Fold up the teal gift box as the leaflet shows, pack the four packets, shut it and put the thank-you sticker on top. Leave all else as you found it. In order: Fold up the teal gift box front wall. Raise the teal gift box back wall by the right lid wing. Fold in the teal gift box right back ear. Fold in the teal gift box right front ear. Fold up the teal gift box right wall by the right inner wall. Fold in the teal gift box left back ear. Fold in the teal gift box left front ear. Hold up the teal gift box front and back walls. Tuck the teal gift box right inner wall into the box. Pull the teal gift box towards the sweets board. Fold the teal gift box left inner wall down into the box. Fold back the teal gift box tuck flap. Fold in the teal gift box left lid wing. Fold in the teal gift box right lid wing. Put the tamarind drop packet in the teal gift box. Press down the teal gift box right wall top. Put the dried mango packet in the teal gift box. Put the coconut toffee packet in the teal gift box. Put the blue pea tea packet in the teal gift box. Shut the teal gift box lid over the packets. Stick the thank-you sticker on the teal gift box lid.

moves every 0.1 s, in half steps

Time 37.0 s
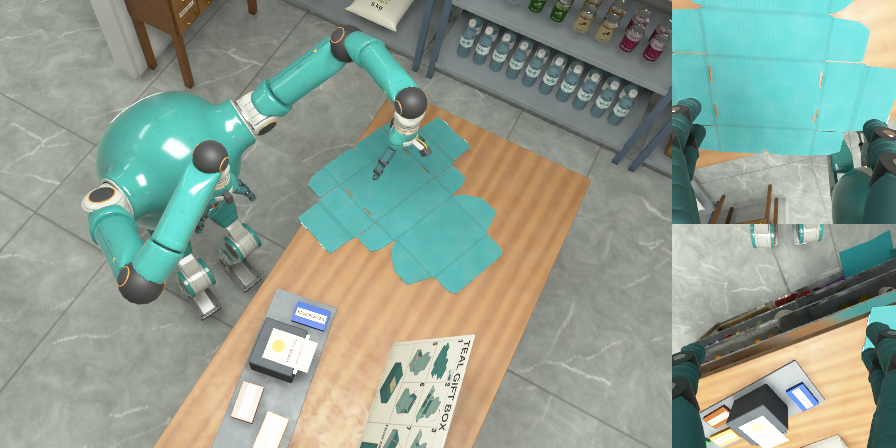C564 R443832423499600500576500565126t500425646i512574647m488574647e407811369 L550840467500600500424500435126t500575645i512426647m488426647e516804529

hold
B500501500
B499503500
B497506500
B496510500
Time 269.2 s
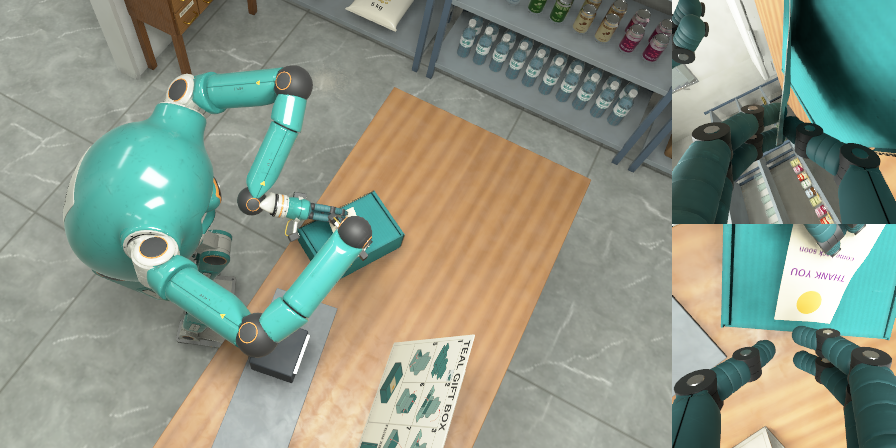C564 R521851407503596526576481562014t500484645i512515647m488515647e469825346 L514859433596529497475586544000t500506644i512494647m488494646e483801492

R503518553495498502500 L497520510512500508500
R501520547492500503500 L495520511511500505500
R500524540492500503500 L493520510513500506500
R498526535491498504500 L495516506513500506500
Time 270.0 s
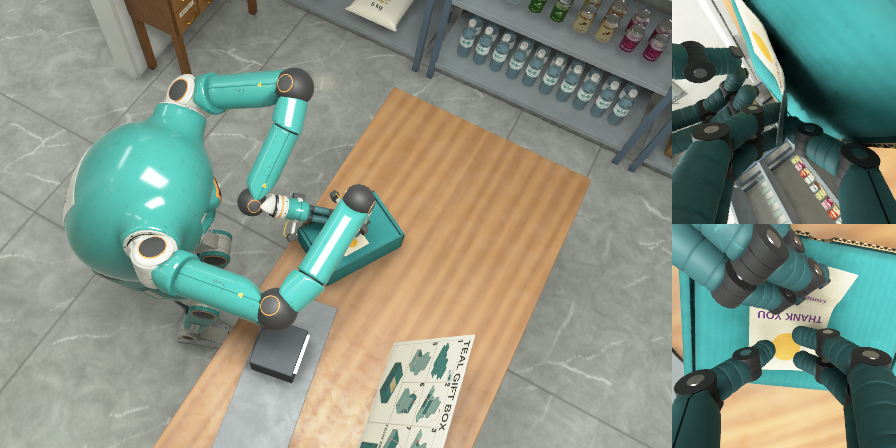C564 R520862425497599513575494566014t500484645i512515647m488515647e478826360 L513866436593536502469578555000t500506644i512494647m488494646e484803492

R499524515494498504500
R500522509496500503500
R499522502496500503500
R500516500496500503500
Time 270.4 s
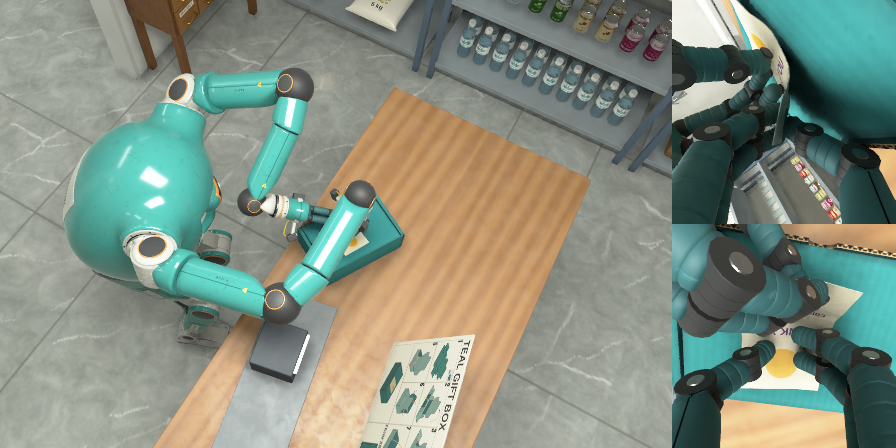C564 R520867427494599510575498566013t500484645i512514646m488515647e479827364 L513866436593536502469578555000t500506644i512495646m488494646e484802492

R500514500
hold
Ri500501501
Li500513492m500515492
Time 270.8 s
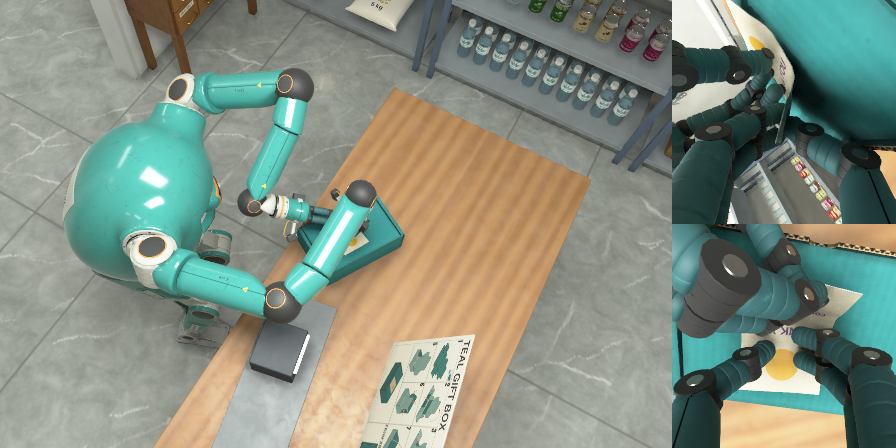C564 R520867427494599509575499566013t500484645i512514646m488515647e480827364 L513866436593536502469578555000t500507644i512496646m488494646e484803492

Ri500502501 Lt500487493i500510494m500512494
Rt500499500 L500494500t500496498i500504498m500504498
L501494498t500501500i500499500m500499500
L504492497t500502500i500497500m500498500
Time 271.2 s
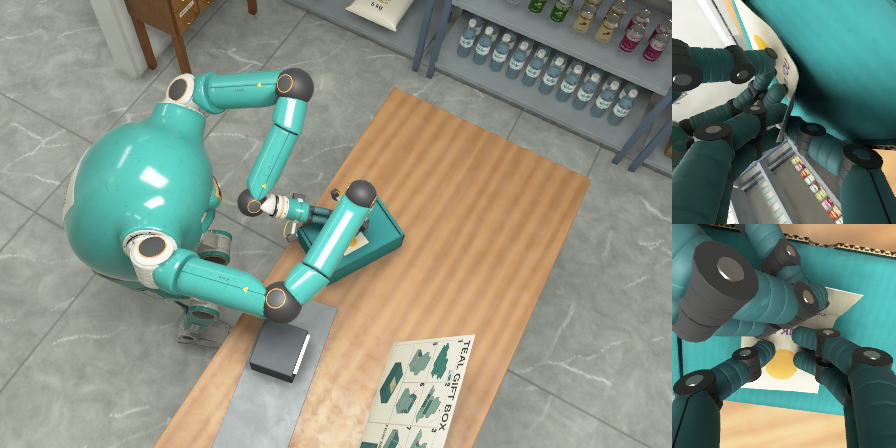C564 R520867427493599509575499566014t500484645i512514646m488515647e480827364 L513866436593536502469578555000t500509645i512496646m488493646e484802492

Rt500499501i500502502 L502492496t500499500i500498501m500499500
L502494496t500499499i500497501m500499500
L503494495t500504499i500491500m500494500
L503494495t500508498i500488500m500491500
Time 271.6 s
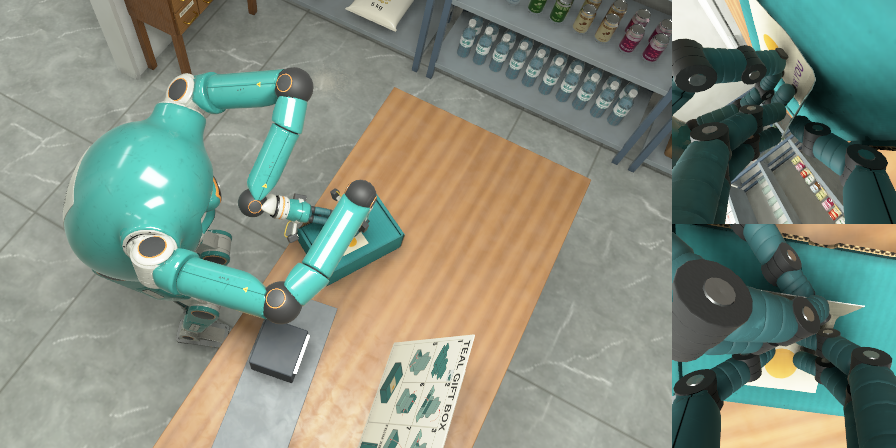C564 R520867427494599509575499566014t500484646i512515647m488515646e480828364 L513864435593536502469578554006t500514646i512492646m488490646e483802491

Ri500502501 L502496496t500508498
Lt500506499
hold
Lt500501500
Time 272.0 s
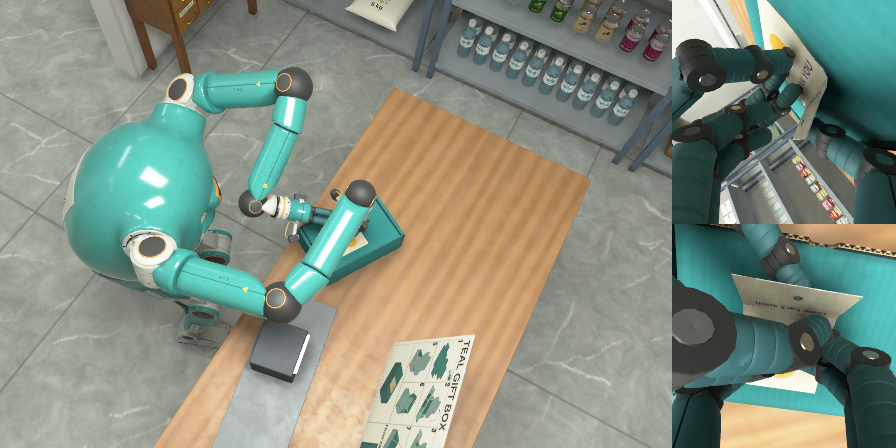C564 R520868427494599509575499566014t500484646i512515647m488514646e480828364 L514864434593536502469578554023t500523645i512483647m488483646e483802491

Rm500501501 Lt500499500
Ri500501500 Lt500498500
Lt500497500
Rt500500499 Lt500497500
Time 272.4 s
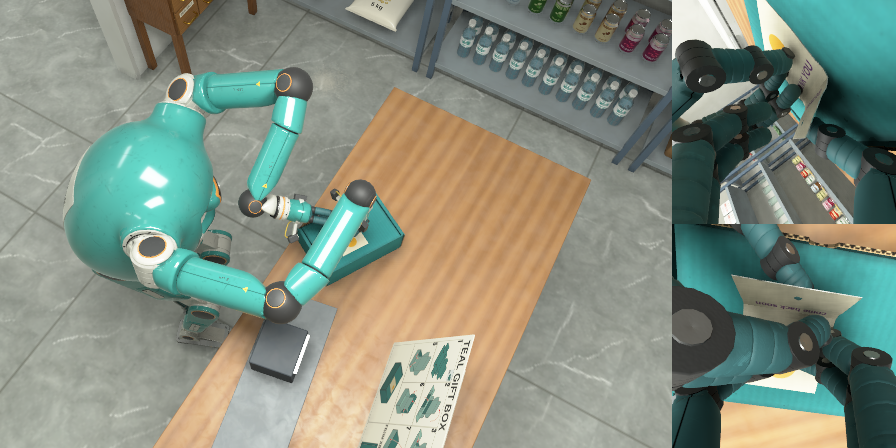C564 R520868427494599509575499566015t500484646i512516647m488514646e480828364 L513864434593536502469578554024t500523645i512482647m488482646e483802491

Ri500499499m500502501 L499498502t500497500
L497498505
Rm500502502 L496498509t500497500
L497498510
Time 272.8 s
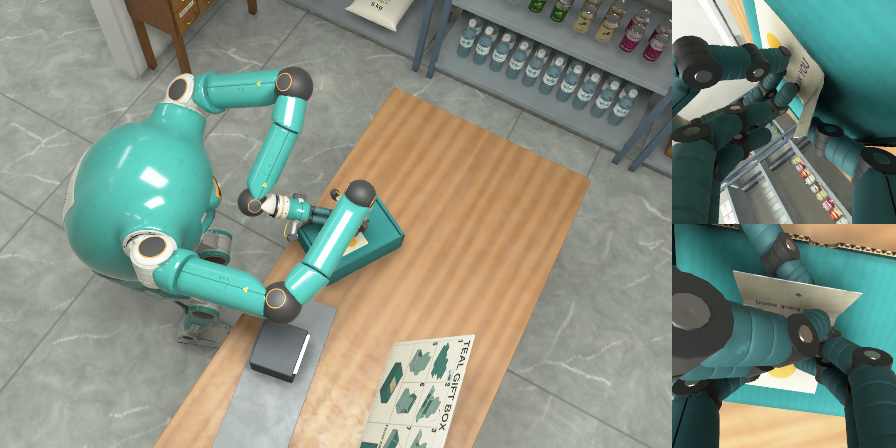C564 R520868427494599509575498566014t500484645i512515646m488515646e480828364 L513864435593536501469578554024t500523646i512482647m488482646e483802492

L497496510t500495499
L498496508
Rm500503502 L496496507
L496498509t500495498
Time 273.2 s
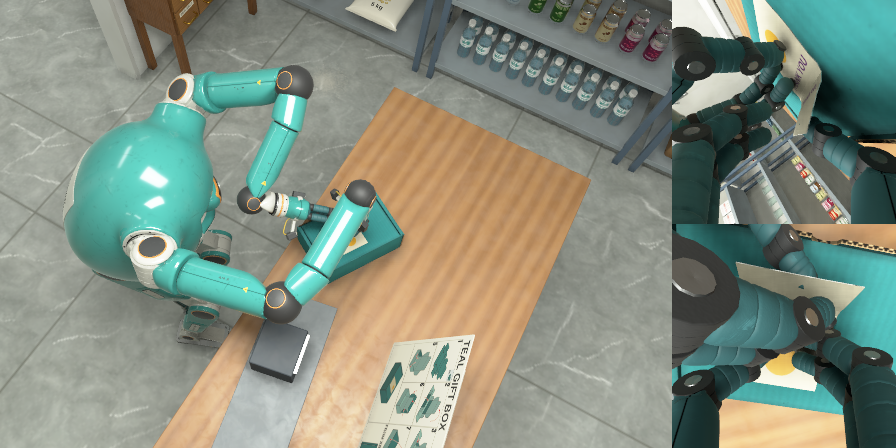C564 R520868427494599509575498567014t500484645i512515646m488514646e480827364 L512864436593536501469578554022t500522646i512482647m488482646e484801493

Rm500504502 L496498509
L496496509
L496496509
Rm500505502 L496496509e496490504
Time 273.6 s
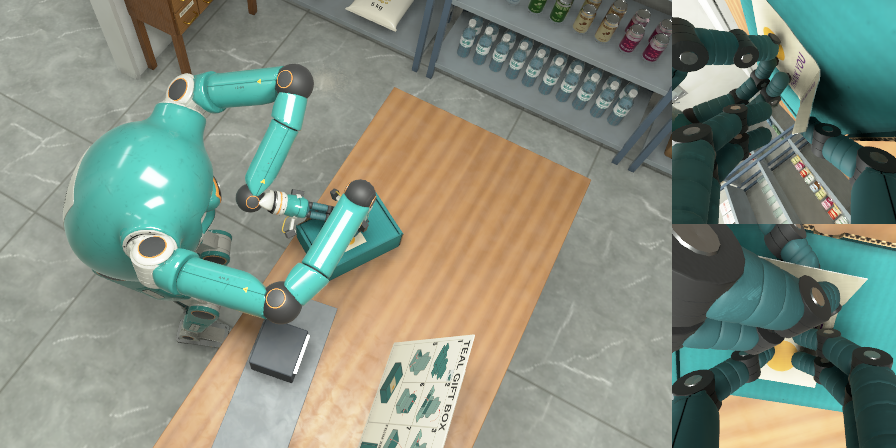C564 R520868427494599509575498567014t500484645i512515646m488513646e480827364 L512864438593536501469578554021t500520646i512482647m488482646e484801494

L496496507
Rt500500501m500506503 L496496509t500496498
L493496510
Rm500506503 L493498510
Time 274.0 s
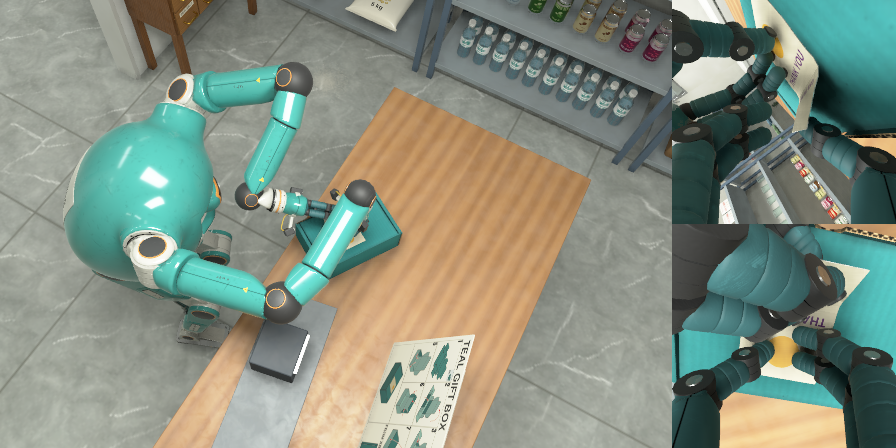C564 R520867427494599509575498567014t500484645i512515646m488514646e480828364 L511864439593536501469578554021t500520645i512482647m488482646e483800494

L495498511
Rm500507503 L494496513
L493496514
L493496510
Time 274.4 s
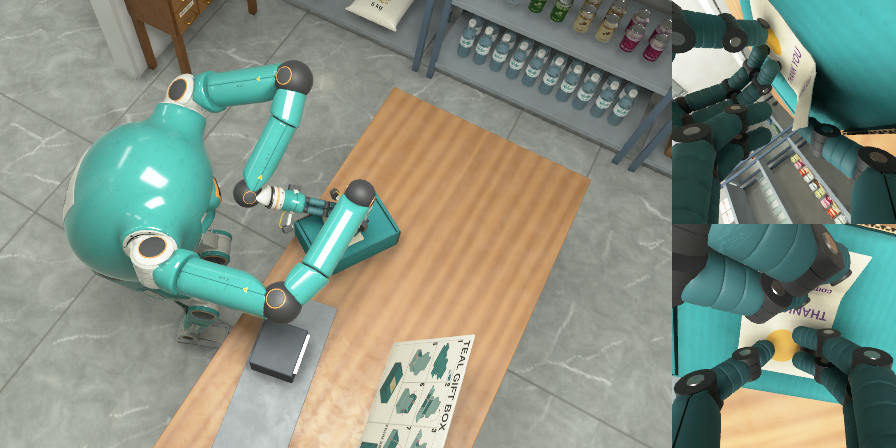C564 R520867427494599509575498567014t500484646i512515646m488514646e480828364 L510864441593536501469578554020t500520645i512482647m488482646e483800496

hold
L498498504t500497499
hold
Rm500507502
R502514496 L499498502504500502500
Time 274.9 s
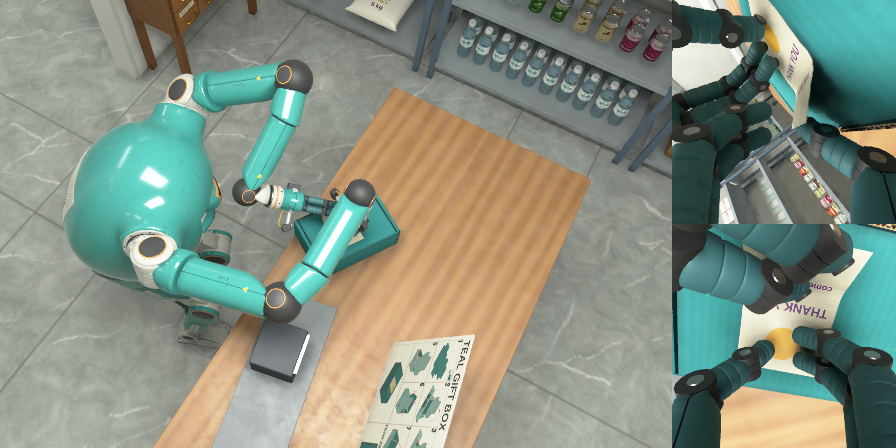C564 R520867427494599509575498567014t500484646i512515646m488515647e480827364 L509864442593536501469578554019t500519645i512482647m488482646e483800496

R502518496 L500498500504500504500
R502520496m500507503 L500500500508500506500t500499500
L499500502513500506500
R502518496499500502500 L500500500513500506500
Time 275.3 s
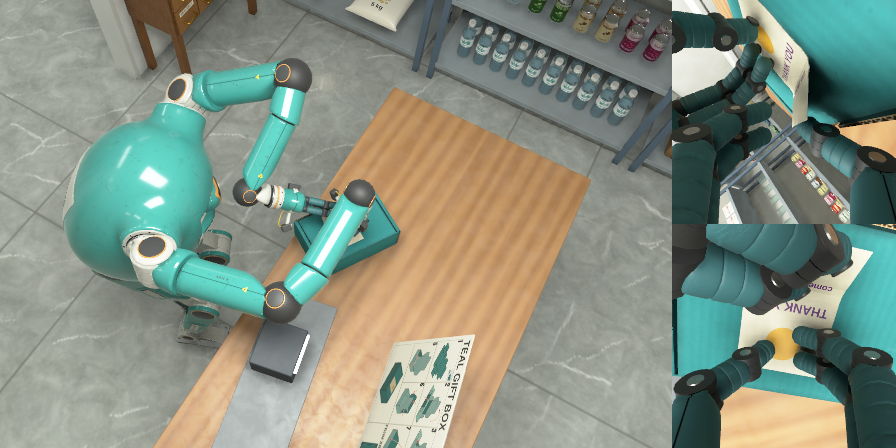C564 R520868427494599509575498567014t500484646i512515646m488515646e480828364 L509864442592539503466574559020t500519645i512482647m488482646e483799496

L500500500513500506500
L500502500512500508500
L500502500512500508500t500500499
Rm500507504 L500502500512500508500t500501500
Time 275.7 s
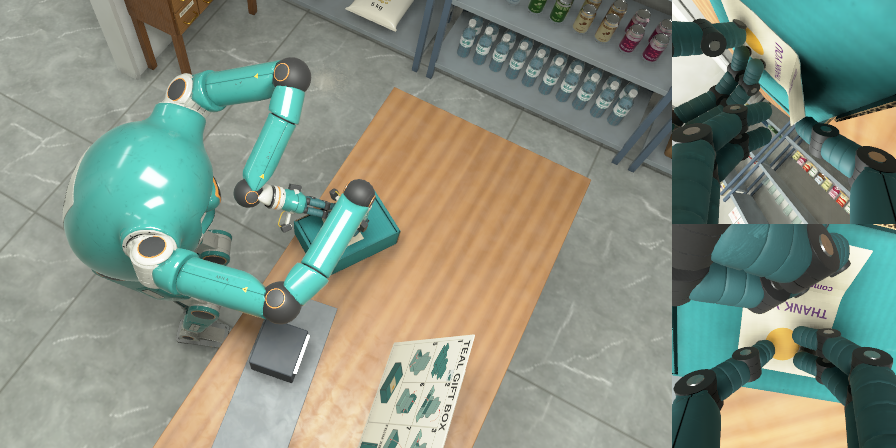C564 R520868427495599509575498567014t500484646i512515646m488515646e480828364 L509864442589544507462565566019t500518645i512482647m488482646e482798496

L502502501513500506500t500501500e492490494
L502502501513500506500
Rt500500499 L502502501513500506500
L503502499512500508500
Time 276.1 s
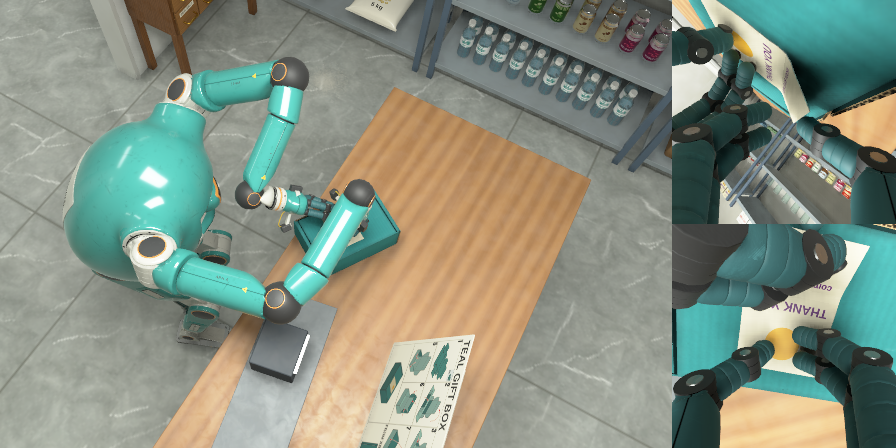C564 R520867427495599509575498567014t500484646i512515646m488514646e480828364 L508864443588547511460558571020t500519645i512482647m488482646e481797495

Rt500501499 L502504501512500508500
Rm500509504 L502502501513500506500
Rt500500501 L500502500511500505500
L499502502507500504500
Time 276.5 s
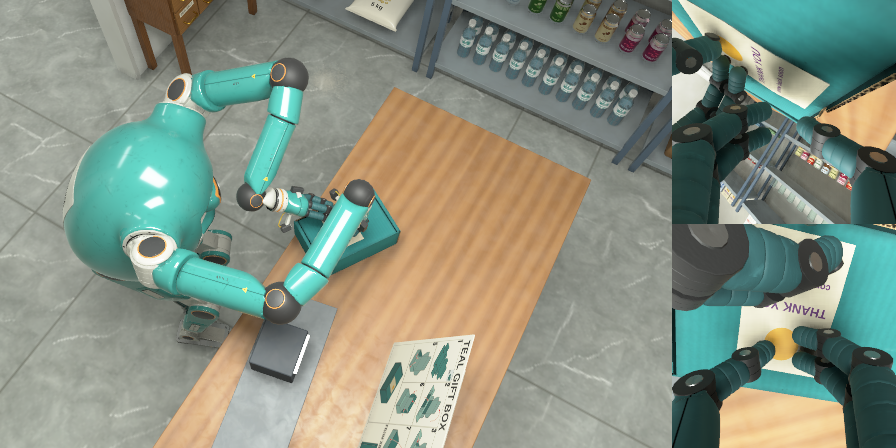C564 R520868428495599509575498567013t500484645i512515646m488514646e480828364 L508865443585550516457549576020t500519645i512482647m488482646e481797494

Rm500510504 L500502504505500503500
L500502504
L500502504
Rm500510504 L499502506
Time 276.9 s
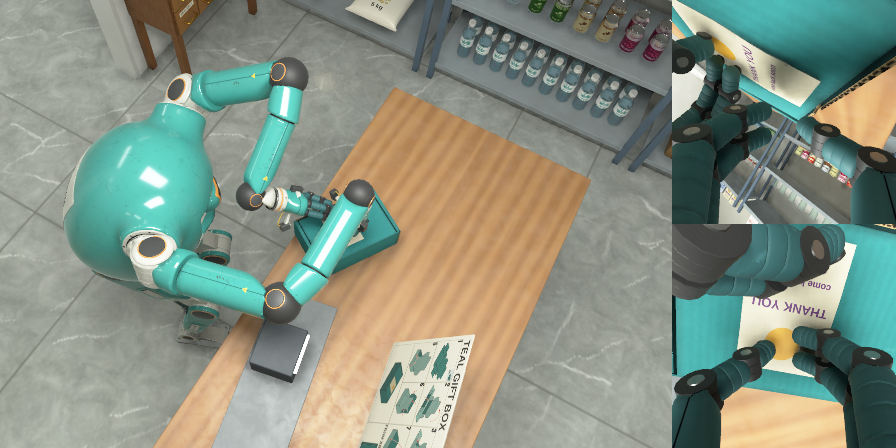C564 R520867427495599509575498567013t500484646i512515646m488514646e480828364 L508865444585551517456548576020t500519645i512482647m488482646e481796494

L499500506
L500500504
Rt500499500m500511504
L502502501
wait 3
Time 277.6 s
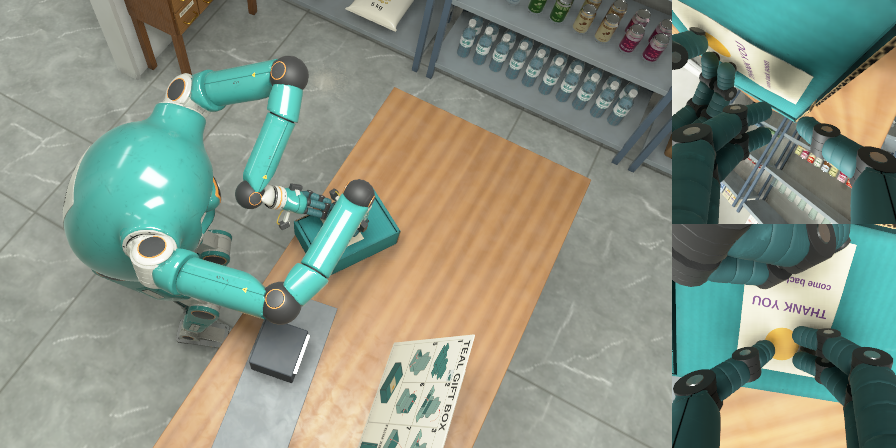C564 R520868427495599509575498567014t500484645i512515646m488514646e480828364 L507865445585551517456548576020t500519645i512482647m488482646e481796495

hold
Rm500512504 L504502497
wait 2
Rm500512505
hold
L501498507t500505500i500495500m500495500
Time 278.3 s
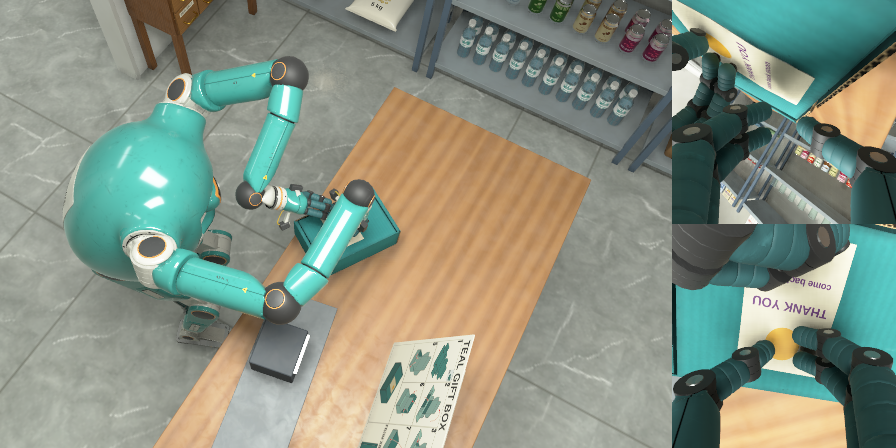C564 R520868427495599509575498567014t500484645i512515646m488515646e480828364 L507865445585551517456548576020t500519645i512482647m488482646e481796495

L493488541t500513500i500487500m500486500
R502516496 L487478579499500502500t500519500i500481500m500480500e495472578
R501502498m500512505 L494470597491498509500e487470619
R501488498498504504500 L506468595480496517500m500491500e482482652
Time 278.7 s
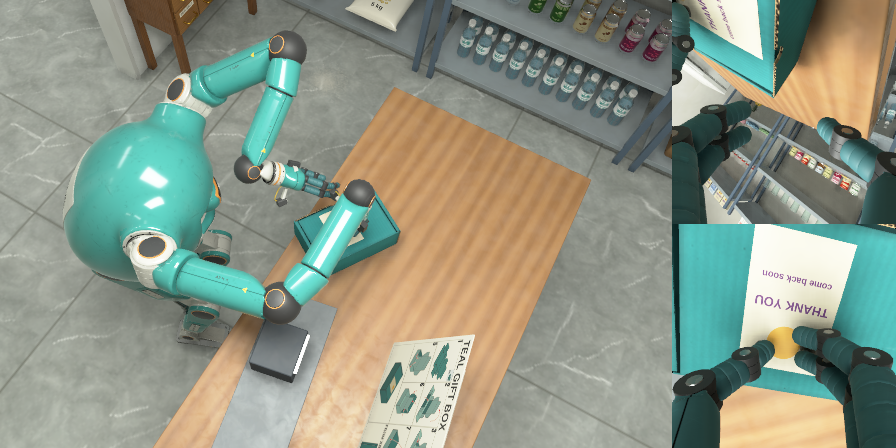C564 R520867427495599509575498566016t500484645i512515646m488518649e480828364 L505860462582555514454549574056t500537645i512465647m488464646e479792511

R499488497500524500500m500511503 L525466580468494529500e472502676
R495492497501546498500m500501499 L541464565457494537500e459524681
R491496496504558497500m500492496 L547466557453492539500e450538663
R490496497504560497500m500490496 L547466557453492539500e443542635
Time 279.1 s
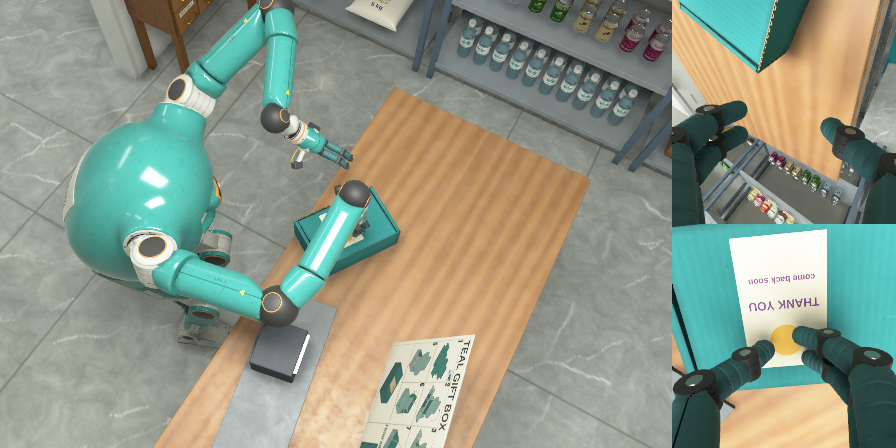C564 R519865427499599511593497537017t500484645i512515646m488520648e478826361 L513853476564577497436555554060t500539645i512463647m488462646e471796548

R491496496502560496500 L549464558451494540500
R493496496501554498500 L546466555455494536500
R496506498499532502500 L529482535471496521500
R500516500497510505500
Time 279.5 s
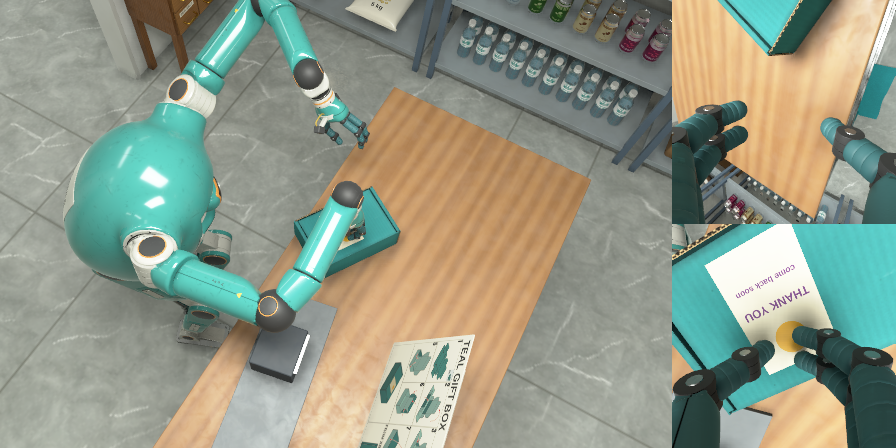C564 R517865426503599511600497507015t500484645i512515646m488516647e477825358 L520848485548585477424553537060t500539645i512463647m488462646e461804566

R500522500 L501500498
R500520500501500503500
R500512500
R498510499499500502500
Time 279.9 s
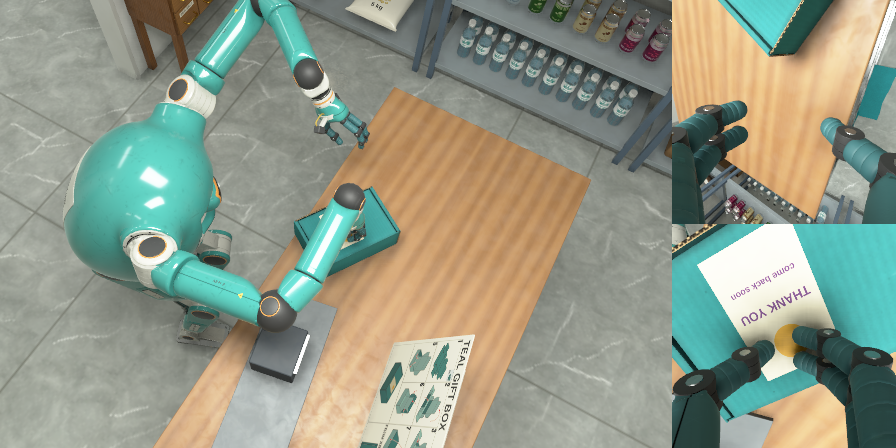C564 R518868426501599511600498506014t500484645i512515646m488515646e477826359 L520848484548585477424553537060t500539645i512463647m488462646e461804566

Rm500500501
R498506499
R498492499501500498500
R496478503503500495500
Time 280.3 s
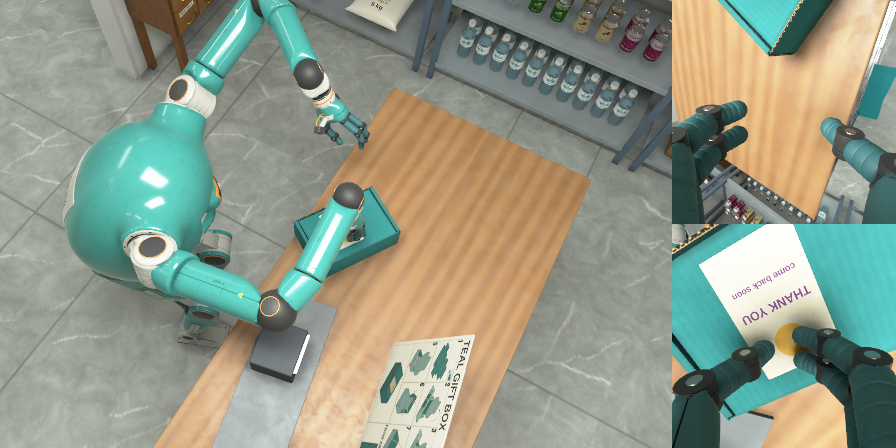C564 R518866426502599511600497506015t500484645i512515646m488515647e477826359 L520848484548585477424553537060t500539645i512463647m488462646e461804566

R484470528504500491500e496476503
R470474555504500493500
R463490569
R467506566499500502500
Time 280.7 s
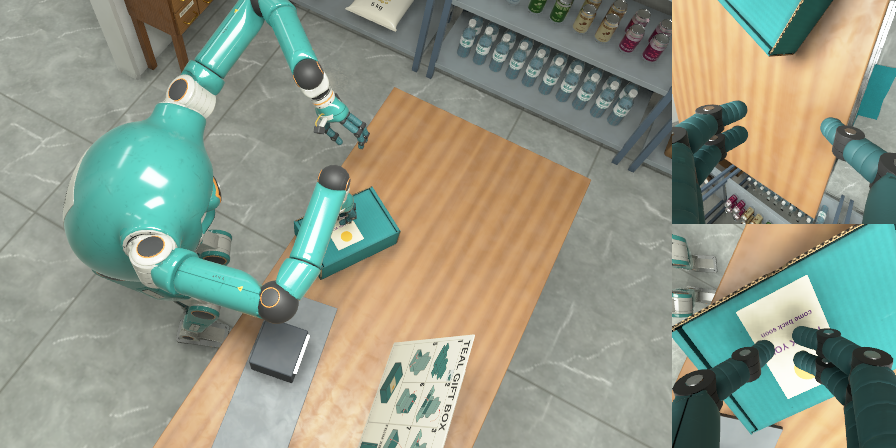C564 R511862438506599512600493506014t500484645i512515646m488515647e478822362 L520848484548585477424553537060t500539645i512463647m488462646e461804566

R481520542498500508500
R495528515497500510500
R500530500498500508500
R501526498
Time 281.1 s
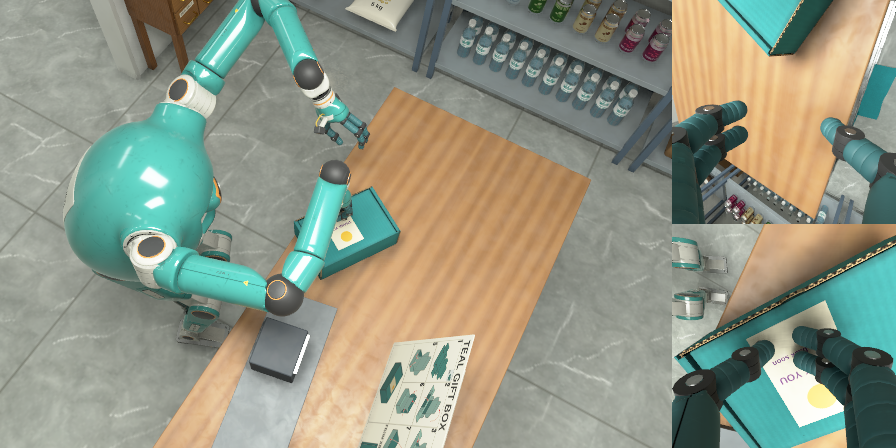C564 R510868441500599511600499506014t500484645i512515646m488515646e480824368 L520848484548585477424553537060t500539645i512463647m488462646e461804566

R500516500
hold
hold
hold
Rm500502501
Rm500502502
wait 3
Rt500500501
Rm500503502 L500500500
hold
Rm500503503
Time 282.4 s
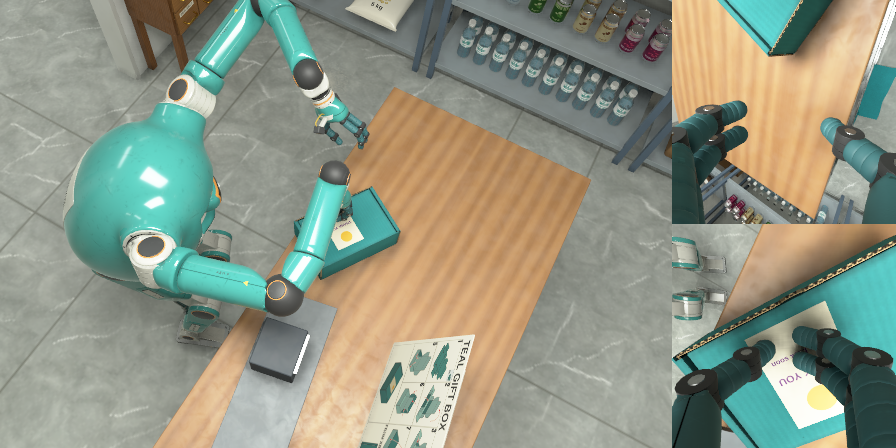C564 R510868441501599511600498506013t500484646i512515646m488514646e480825367 L520848484548585477424553537060t500539645i512463647m488462646e461804566

hold
Rt500499500
R500512500t500500499
R504512496m500504502
R511512492
R514510489
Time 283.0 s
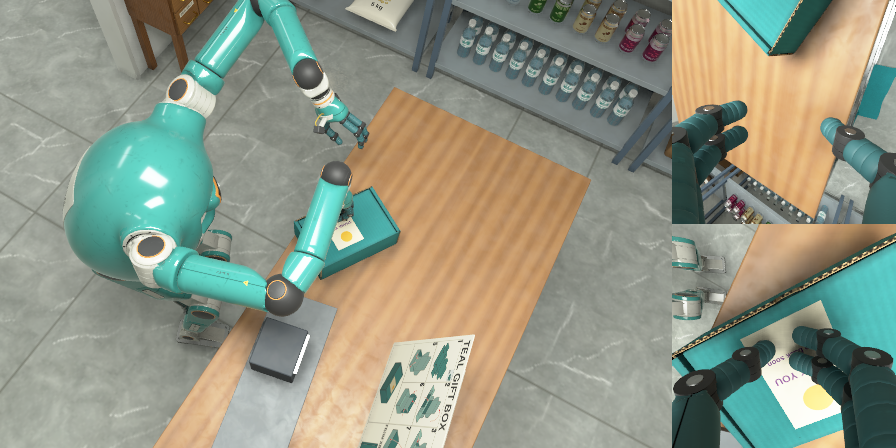C564 R511868441501599511600499506012t500484645i512515646m488511645e481825367 L520848485548585477424553537060t500539645i512463647m488462646e461804566

R517510488499500502500m500508503
R518510487m500510504
R517508488m500511504
R520508488m500512504
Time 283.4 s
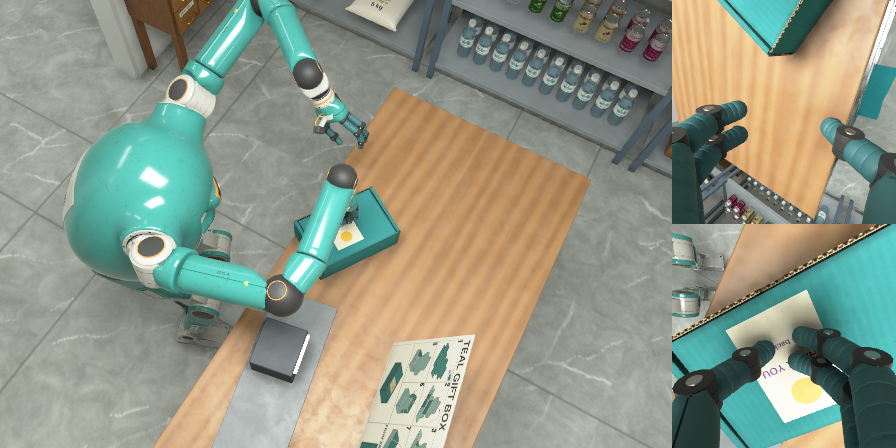C564 R514868439500599510600499506012t500484645i512515646m488510645e481825367 L520848484548585477424553537060t500539645i512463647m488462646e461804566

R517508488m500513504
R511508492
Rm500514504 L500500500
Rm500514504
Rm500515504
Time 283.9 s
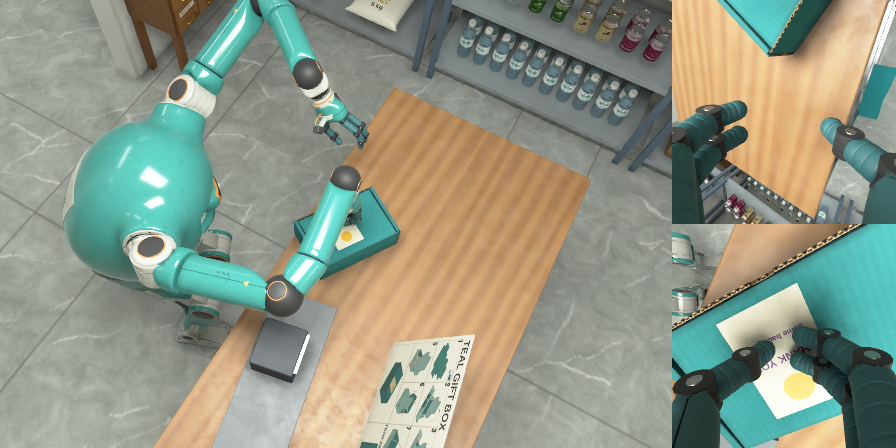C564 R515868438500599510600499506013t500484645i512515646m488512646e481826367 L520847484548585477424553537060t500539645i512463647m488462646e460804566

R504506497
R504490497
R504470497t500495500i500505500m500519504
R497450492501498498500t500487500i500513500m500517500
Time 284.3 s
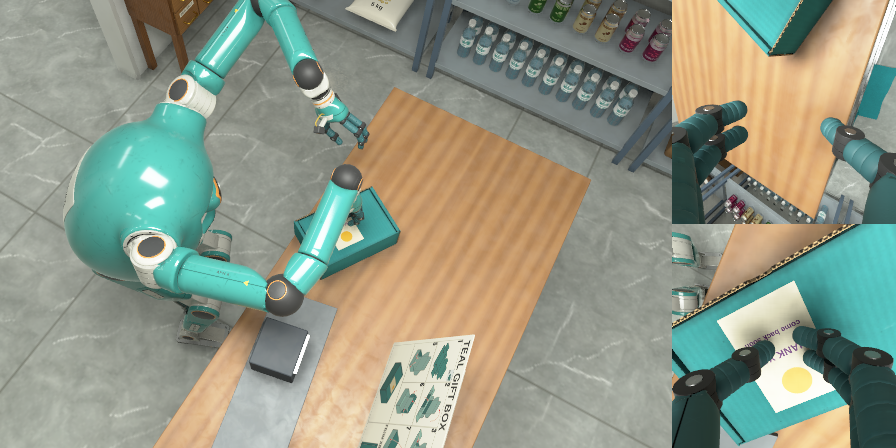C564 R516865437500599510600499506021t500483645i512516646m488526649e480824368 L520848484548585477424553537060t500539645i512463647m488462646e460804566

R489442481500496496500t500479500i500521500m500513497e484468483
R474448453501492489500t500482500i500518500e470470449
R461458427503488486500i500512500m500503498e455480419
R454462414502486483500
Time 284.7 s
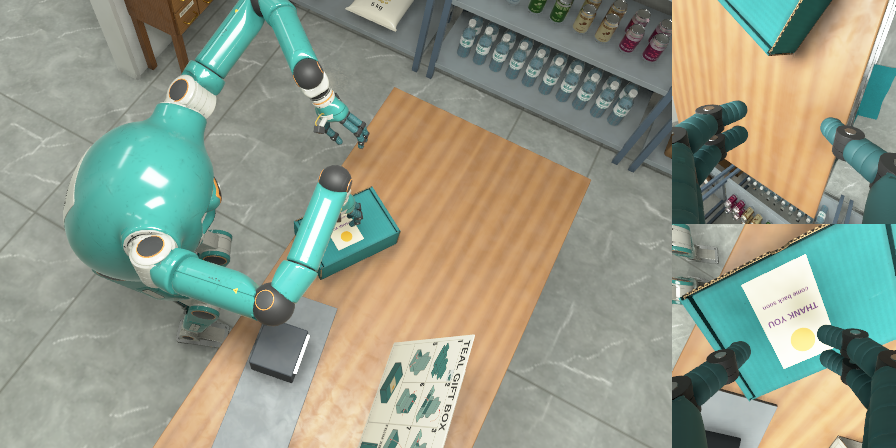C564 R512855430506599511599493511056t500464645i512535646m488538647e474818357 L520848485548585477424553537060t500539645i512463647m488462646e460804566

R452464413502486483500
R452466413501486485500
R454464414501486485500
R454464414502486483500
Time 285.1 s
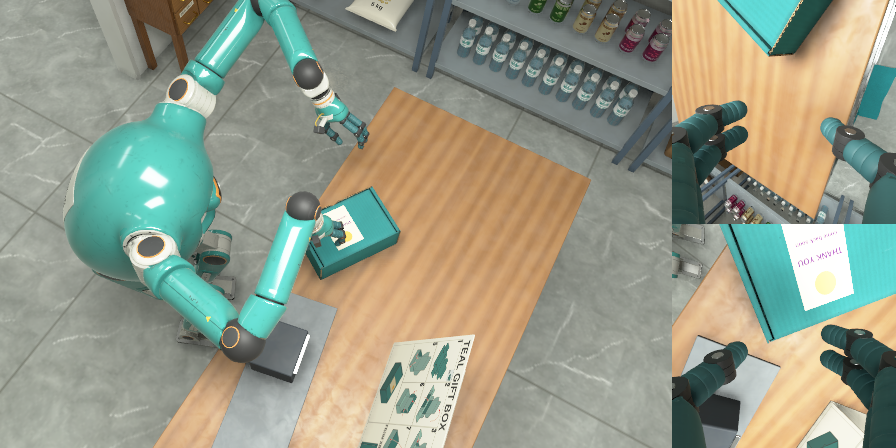C564 R502847411518597514596479521060t500461645i512538646m488538646e459817338 L520848484548585477424553537060t500539645i512463647m488462646e460804566

R456468422501488485500
R473480451500492491500
R492494485
hold
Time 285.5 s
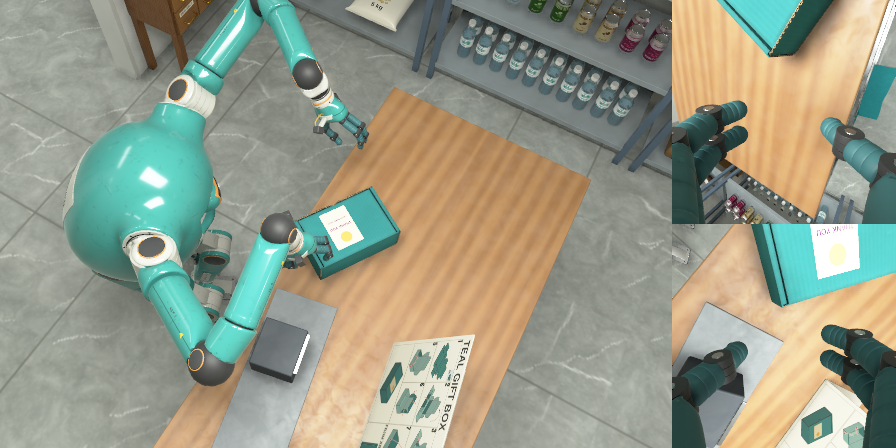C564 R495841398527595517591469528060t500461645i512538646m488538646e447817328 L520847484548585477424553537060t500539645i512463647m488462646e460804566

R502502501
hold
hold
hold
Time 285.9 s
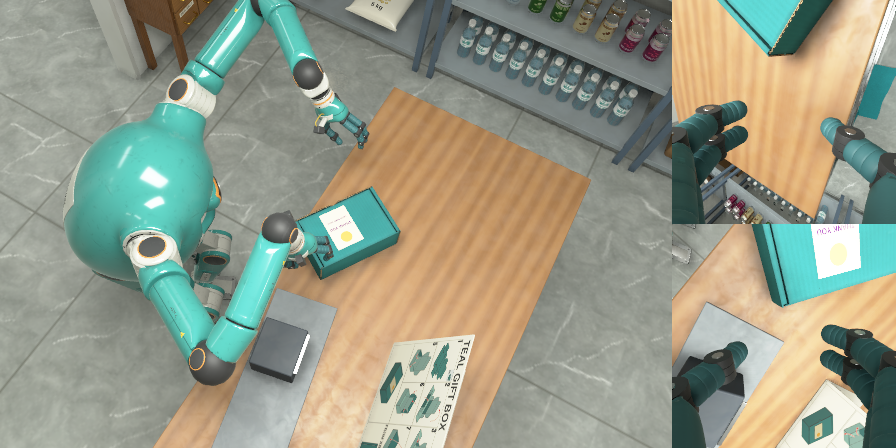C564 R495841398526595517591470528060t500461645i512538646m488538646e447817328 L520848484548585477424553537060t500539645i512463647m488462646e460804566

hold
hold
hold
hold
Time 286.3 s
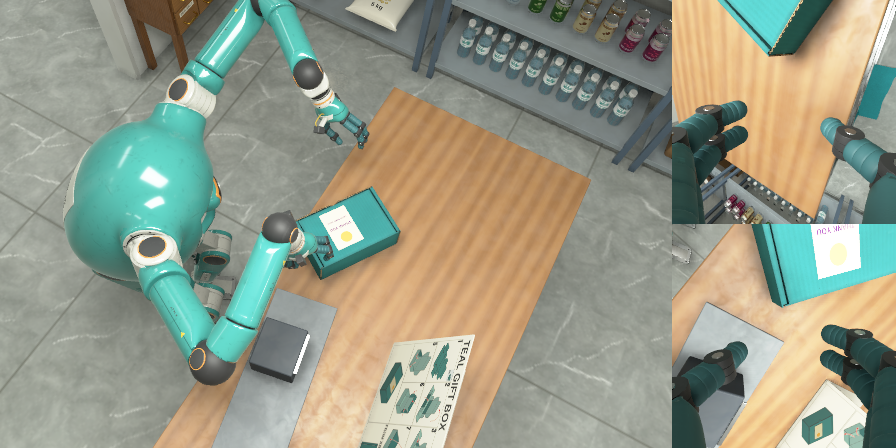C564 R495841398526595517591470528060t500461645i512538646m488538646e447817328 L520848484548585477424553537060t500539645i512463647m488462646e460804566

hold
hold
hold
hold
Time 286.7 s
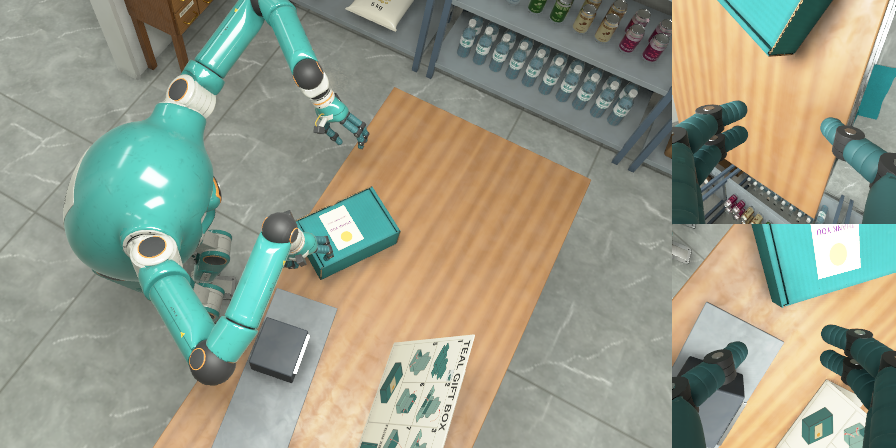C564 R495841398526595517591470528060t500461645i512538646m488538646e447817328 L520848484548585477424553537060t500539645i512463647m488462646e460804566

done
